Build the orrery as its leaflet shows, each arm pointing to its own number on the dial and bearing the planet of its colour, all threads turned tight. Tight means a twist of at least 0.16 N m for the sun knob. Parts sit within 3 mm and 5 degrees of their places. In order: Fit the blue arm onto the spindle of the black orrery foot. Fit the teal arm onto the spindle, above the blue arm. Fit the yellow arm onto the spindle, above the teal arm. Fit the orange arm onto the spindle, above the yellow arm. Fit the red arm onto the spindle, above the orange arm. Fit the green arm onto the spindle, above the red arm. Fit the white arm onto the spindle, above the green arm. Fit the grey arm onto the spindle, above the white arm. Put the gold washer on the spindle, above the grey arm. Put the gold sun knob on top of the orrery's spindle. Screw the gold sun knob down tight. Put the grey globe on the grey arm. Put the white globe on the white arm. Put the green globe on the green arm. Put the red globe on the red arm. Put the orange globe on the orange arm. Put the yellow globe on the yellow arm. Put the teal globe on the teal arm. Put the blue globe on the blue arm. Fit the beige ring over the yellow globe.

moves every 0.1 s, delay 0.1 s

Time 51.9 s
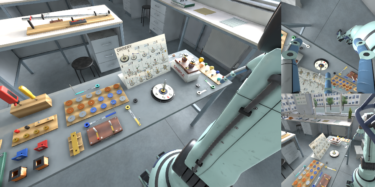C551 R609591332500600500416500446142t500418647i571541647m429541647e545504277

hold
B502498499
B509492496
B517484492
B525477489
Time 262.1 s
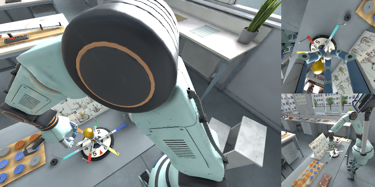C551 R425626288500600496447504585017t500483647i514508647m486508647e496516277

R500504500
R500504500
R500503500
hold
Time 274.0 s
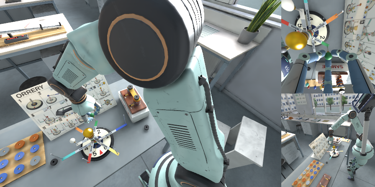C551 R439629318498600505497495600018t500484646i515509646m485509646e504514285

Rt500499500i501501500m499501500
Rt500497500i503502500m497502500
Rt500495500i505503500m496503500
Rt500493500i505503500m495503500
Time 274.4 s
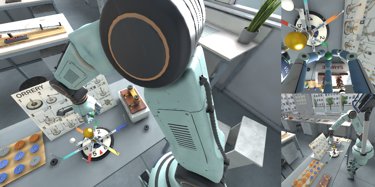C551 R439629318498600505497495600022t500482647i517510646m483510646e504514285

Rt500495500i503502500m497502500
hold
R500498500t500501500i499500500m500499500
R500490500t500501500
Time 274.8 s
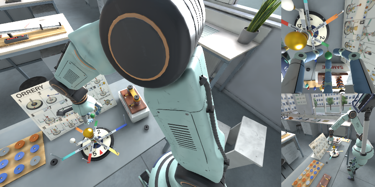C551 R439629318498600505497495600032t500476647i521512647m480512647e504514285

R503481500
R515480502500498500500
R529484506500496500500
R545491509500495499500
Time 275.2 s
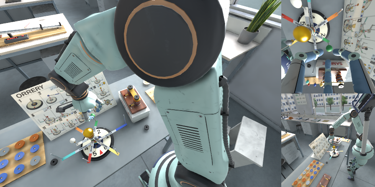C551 R443622319497600505495495600030t500477647i520512647m480511646e509512283

R555498511500495499500
R560503512499495499500
R560506512499495498500
R561509513499496498500
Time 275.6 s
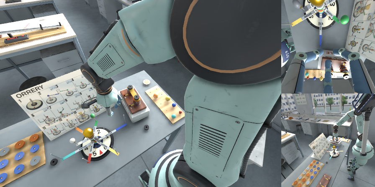C551 R467621324497600504487496599030t500477647i520512647m480511646e522507279

R560510512
R560511512
R559512512
R559514512499502498500
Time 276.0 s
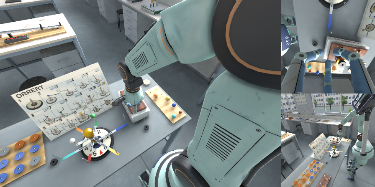C551 R493625329497600503485496599030t500477647i520512647m480511646e531504274

R560515512499503498500
R560516512499503498500
R560516512499504499500
R560517512500504499500
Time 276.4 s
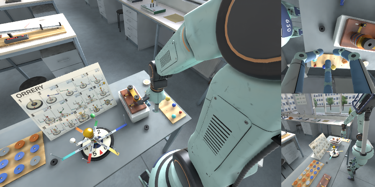C551 R519632334498600501489498599030t500477647i520512647m480511646e534504276

R558519512500504498500
R558521512499504498500
R556523512499504498500
R553525511
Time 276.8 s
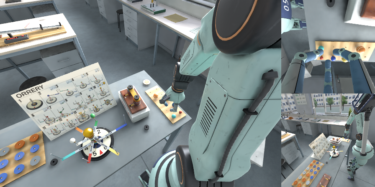C551 R548642340498600500496500600030t500477647i520512647m480511646e539508290

R547526510500501498500
R533524507
R519520504
R508512502
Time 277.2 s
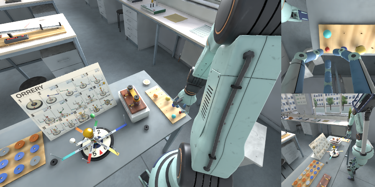C551 R562651343499600500496500600030t500477647i520512647m480511646e545512300

hold
hold
R500500500500501500500
hold
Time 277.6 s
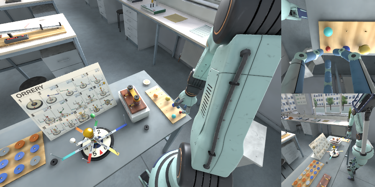C551 R563653343500600500497500600030t500477647i520512647m480511646e546514304

R500500500
R500501500
R499507500
R499514499
R499517499
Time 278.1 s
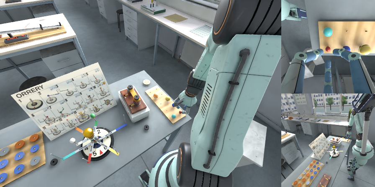C551 R563655343500600500497500600030t500477647i520512647m480511646e547515306

R499518500
R500515500
R500510500
R500505500
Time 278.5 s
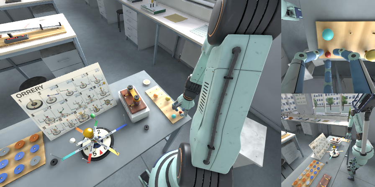C551 R563661343500600500497500600030t500477647i520512647m480511646e548518311

hold
hold
Rt500505500i496497500m504498500
hold
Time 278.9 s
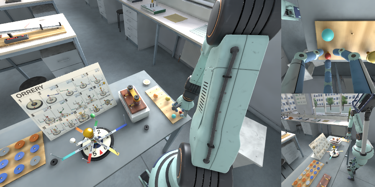C551 R563662343500600500497500600030t500477647i520512647m480511647e548519312

Rt500505500i496497500m504498500
Rt500505500i496498500m504498500
Rt500505500i496498500m504498500
Rt500505500i495498500m504498500
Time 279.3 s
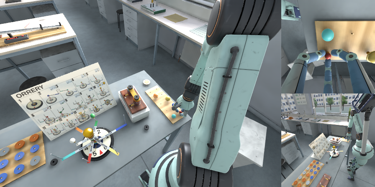C551 R563662343500600500497500600018t500484647i515509647m485509647e548519312

Rt500505500i495497500m505497500
Rt500502499i497498499m503498499
Rt500503498i496497497m505497497
hold
R500499500m504498497
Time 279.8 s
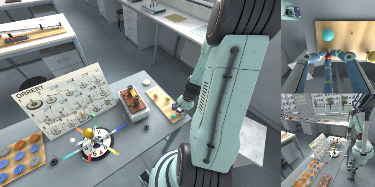C551 R563662343500600500497500600013t500486647i513507647m487508647e548519312

R500496500i496498498
R500491500
R500485500
R500481499
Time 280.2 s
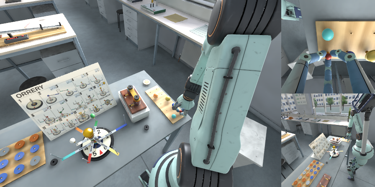C551 R563661343500600500497500600013t500486647i513507646m487507646e548518310

R500482499
R500486500
R500493501
R500498501
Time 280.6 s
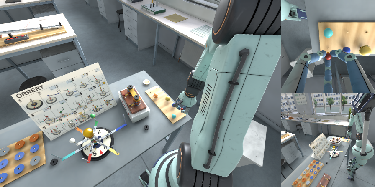C551 R563653343500600500497500600013t500486647i513507646m487508646e546514304

R500500500
hold
R499498500
R496489499500499500500m503498499
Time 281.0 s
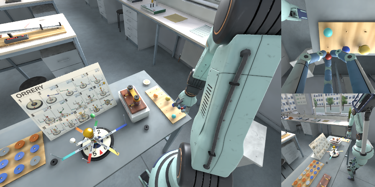C551 R562652343500600500497500600013t500486647i513507646m487508646e546513303

R489480498
R475473495500498500500
R461470493500497500500
R451473490500495500500
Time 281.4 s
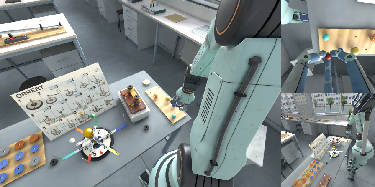C551 R555643341500600500495500600013t500486647i513507646m486508646e542510295

R446476488500494501500
R444479486500494501500
R444481484500494501500
R444483481500493502500
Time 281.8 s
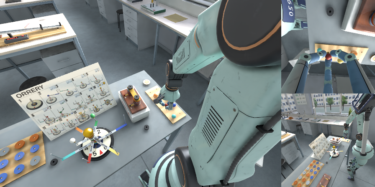C551 R528631335500600501485499599013t500486647i513507646m487508646e535504276

R445485479500493502500
R445487477500493502500
R444488475500493502500
R446489473500493502500
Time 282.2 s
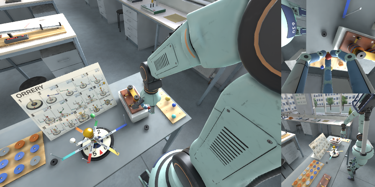C551 R504625325499600502475498597013t500486647i513507646m487508646e536503268

R447490470499493502500
R447491468499493502500
R448492466500494502500
R450493465500495502500
